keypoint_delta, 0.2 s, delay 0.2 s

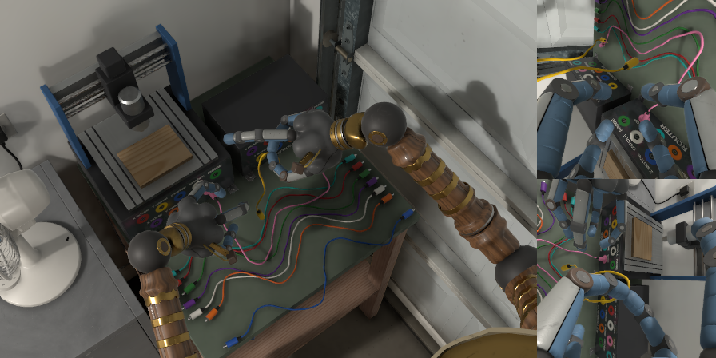R -31 1156 732, -75 63 20, 4 -26 96, 0, tips 0 -8 165, 116 0 177, 0 7 165, -116 0 177. L -137 1315 676, 44 64 63, 32 54 -78, 62, tips 0 41 179, 41 0 179, 0 -41 179, -41 0 179. Base. Camera 2301, -3 87 50, 100 3 0

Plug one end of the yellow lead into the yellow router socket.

R500500500t500510492i500500500m500485488r500500500 L500500500501503497498498504t500500500i499500500m500500500r500500500 B500500500
